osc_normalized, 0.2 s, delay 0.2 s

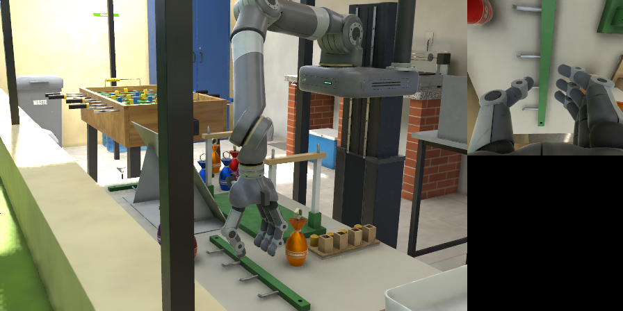R 562 356 65, -4 0 -100, -100 -5 4, 43, tips 0 -34 176, 30 32 178, 0 32 178, -30 32 178. Base. Camera 1113 1334 551, -44 -87 -23, -89 45 1

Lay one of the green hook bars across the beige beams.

[-0.004, 0.001, -0.035, 0.000, 0.000, 0.000, 0.43, 0.000, 0.000, 0.000, 0.000, 0.000, 0.000, 0.000, 0.000, 0.000, 0.000, 0.000, 0.000, 0.000, 0.000, 0.000]
